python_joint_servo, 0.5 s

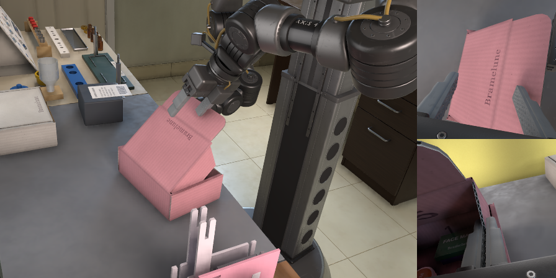R joints -6 6 -67 79 68 1 20, 398 -89 102, 99 -4 -16, -5 -100 -5, 2. L joints 63 27 -95 117 -50 -37 66, 415 27 211, 21 -47 -86, -97 1 -25, 70. Torso joints 899. Base. Camera 960 671 668, -59 -61 -53, -76 64 10
right.servo_j([-0.109, 0.108, -1.165, 1.375, 1.192, 0.017, 0.347])
right.gripper.move(0.002)
left.servo_j([1.104, 0.465, -1.651, 2.045, -0.873, -0.650, 1.156])
left.gripper.move(0.070)
torso.move(0.899)
base.move(0.000, 0.000, 0.000)

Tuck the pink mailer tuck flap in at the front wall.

right.servo_j([-0.109, 0.107, -1.165, 1.373, 1.192, 0.021, 0.351])
right.gripper.move(0.000)
left.servo_j([1.068, 0.440, -1.673, 1.888, -0.860, -0.436, 1.146])
left.gripper.move(0.052)
